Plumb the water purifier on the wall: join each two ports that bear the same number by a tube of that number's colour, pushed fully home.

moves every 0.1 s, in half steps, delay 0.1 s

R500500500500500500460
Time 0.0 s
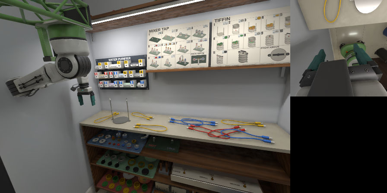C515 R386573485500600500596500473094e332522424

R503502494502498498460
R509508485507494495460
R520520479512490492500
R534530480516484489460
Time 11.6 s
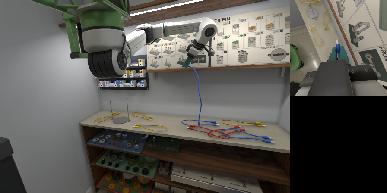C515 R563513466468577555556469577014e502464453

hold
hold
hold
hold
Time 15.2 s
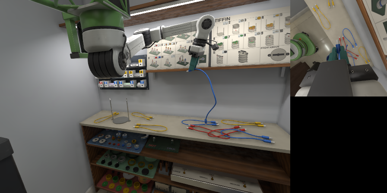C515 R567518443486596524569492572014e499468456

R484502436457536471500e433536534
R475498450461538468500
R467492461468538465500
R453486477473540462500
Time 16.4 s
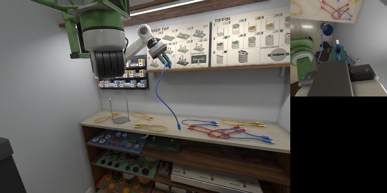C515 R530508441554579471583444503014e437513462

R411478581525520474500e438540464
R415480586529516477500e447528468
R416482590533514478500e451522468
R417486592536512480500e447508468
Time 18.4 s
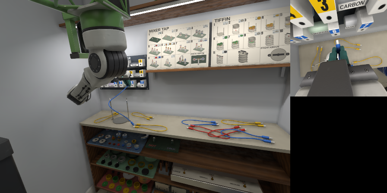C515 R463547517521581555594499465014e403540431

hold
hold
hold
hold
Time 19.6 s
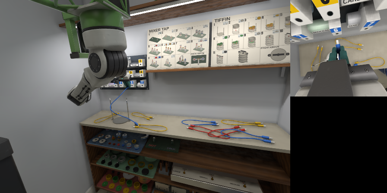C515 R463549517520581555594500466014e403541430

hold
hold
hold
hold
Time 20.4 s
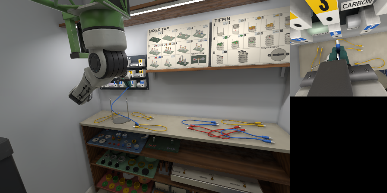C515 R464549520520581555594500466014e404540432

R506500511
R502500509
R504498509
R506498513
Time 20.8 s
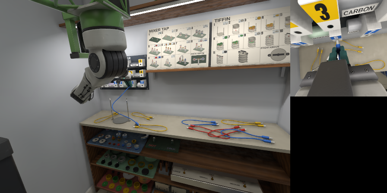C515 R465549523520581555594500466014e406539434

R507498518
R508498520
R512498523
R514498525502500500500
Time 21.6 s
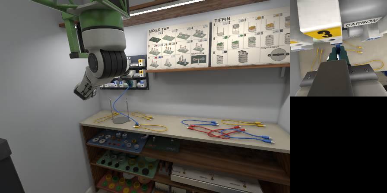C515 R467549526518584551594500466014e409536439

R508500514
R501500504511502496500
R502500502511500496500
R504500503507500497500
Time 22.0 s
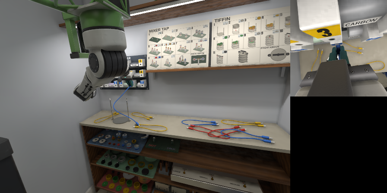C515 R467549527519582554594500466014e408537438

hold
hold
R500500500500500500500
hold
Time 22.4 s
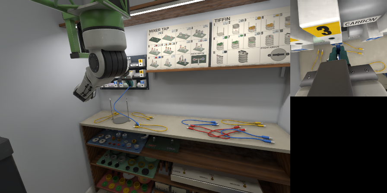C515 R467549527519582554594500466014e408538437

hold
hold
hold
R500500500500500500510
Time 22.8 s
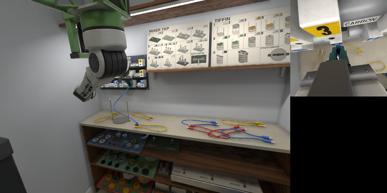C515 R467549527519582554594500466014e408538437

R500500500500500500507
hold
hold
hold
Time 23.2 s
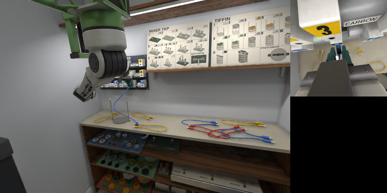C515 R467549527519582554594500466023e408538437

hold
R500488492500504502512
R501464476499514506500
R503452464496528511500
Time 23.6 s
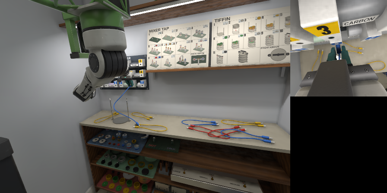C515 R467548525520582554593501464021e408537437

R510458457492544519500
R516478456492554523500
R521502453493556525500
R520526447493558525500e494486501
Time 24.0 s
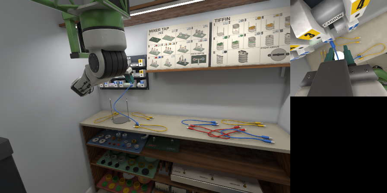C515 R469541516524587542575511435033e405530439

R519548441491558525500e493498495
R517566434493556525500e494512489
R519582430493556525500
R520594428493558525500
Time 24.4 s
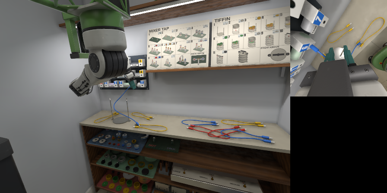C515 R474555502520594526534518408033e404531437

R518602428493558527500
R517604430493556527500e502524488
R517606432495556528500e505520493
R518604438495556528500e510518500
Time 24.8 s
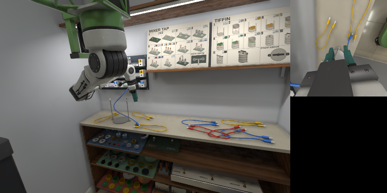C515 R478574488511598516495516401033e404536435

R519600444493556527500e519514510
R517594454493554525500e524510515
R513588464495552526500e527506519
R507574475496542522500
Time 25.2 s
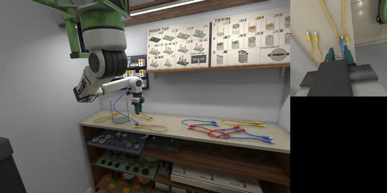C515 R481596477497600509453507412033e408539436

R502554488497528514500
R496534497499516508500
R498516502
R500502502500502500500
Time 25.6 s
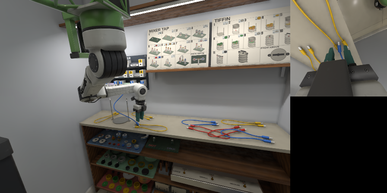C515 R482606475489599509437500423033e412540439

R500498500
hold
hold
hold
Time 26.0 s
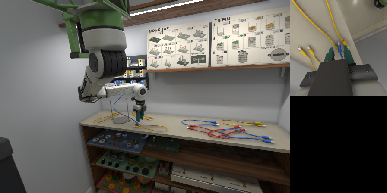C515 R482606475489599509436500423033e412540439

hold
hold
hold
R502500500
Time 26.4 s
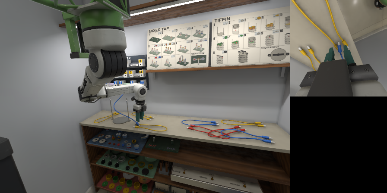C515 R482606475489599509436500423033e412540439

hold
hold
R500498500
hold
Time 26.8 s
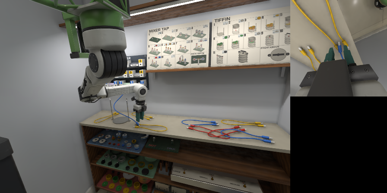C515 R482606475489599509437500423033e412540439

R500500500
R493512505502502502500
R484526511503502507500
R479532516503502507500
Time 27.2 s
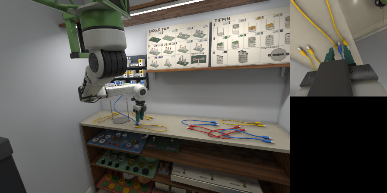C515 R480609477487599510436499423033e412541439

R479534516501504506500
R481528513501502504500
R488520510
hold
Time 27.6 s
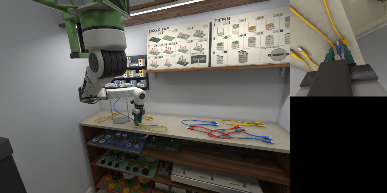C515 R476615480484598511435498424033e412542438

hold
R500498500500500500467
hold
R500500500
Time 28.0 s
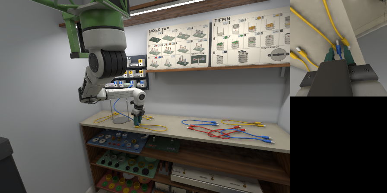C515 R476615480484598511435498424033e412542438

hold
hold
hold
hold
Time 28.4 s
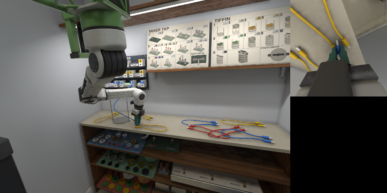C515 R476616480484598511435498424014e412542438

hold
hold
hold
R507470493502496498500
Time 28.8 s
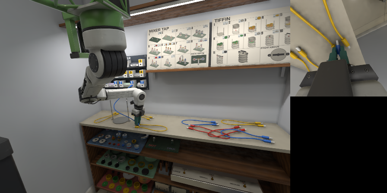C515 R476616480484598511435498424014e412542438

R516438489507488495500
R523410494512474492500
R527394507517462487500
R523384519519456483500
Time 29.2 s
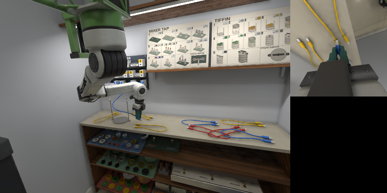C515 R480601479487598516446506416014e411539439

R513382527518452481500
R502382533517450477500e488458512
R493384539515450474500e477440512
R480386543513450474500e475448503
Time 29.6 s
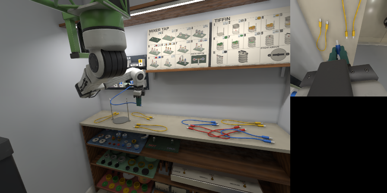C515 R482576485494597526481524405014e409534441

R471392545511450474500e474460495
R458400549509450471500e466450487
R447408553508450471500e465452483
R436418557504448470500
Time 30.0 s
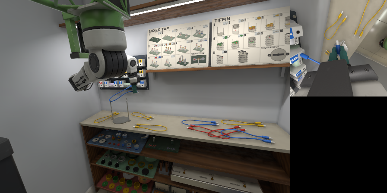C515 R475554495503594533522531408014e403523440

R426432557502448470500
R416448559501448472500
R409462562499448473500
R404482565497450475500e483502481
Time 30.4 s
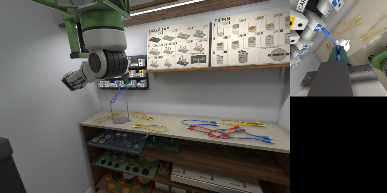C515 R458540507510593536561523424014e398520435

R402500567496454477500e487504483
R402518567495458481500e494510489
R408532566495460483500e502512498
R422542567497466485500e510510510
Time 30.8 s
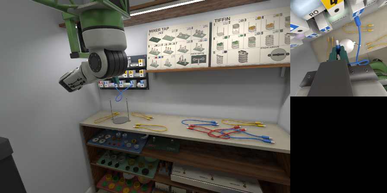C515 R437541521513592537586508449014e395521432

R441546566496474489500e523514521
R467538557497484495500e528510526
R490524543500492498500
R502510523
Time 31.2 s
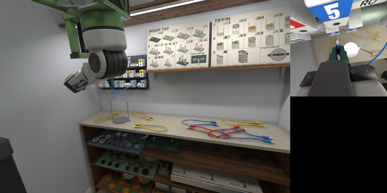C515 R426549534514592537593500464014e399523436

hold
R502500500
hold
hold
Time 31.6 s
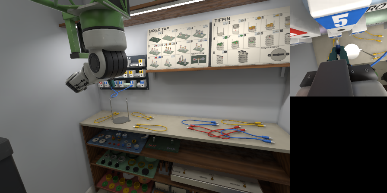C515 R426550536514592538594500465014e401523437

hold
hold
R504498503
R507500507
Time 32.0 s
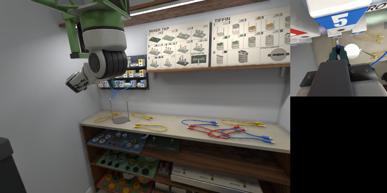C515 R426550536514592537594500465014e401523437

R508500514
R507500518
R506498520
R511498527502500500500
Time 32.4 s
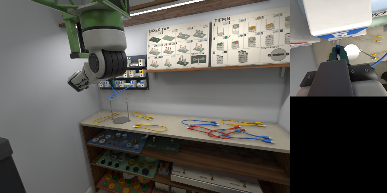C515 R427551538514592536593500464014e402522439

R516498534
R523500541506498501500
R526500548
R502504502500500500500 B500500500
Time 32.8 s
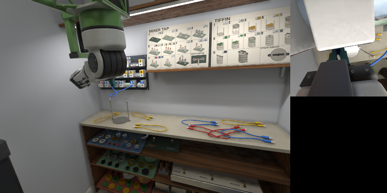C515 R427550539512594531593500464015e405519443

R496506487
hold
hold
hold
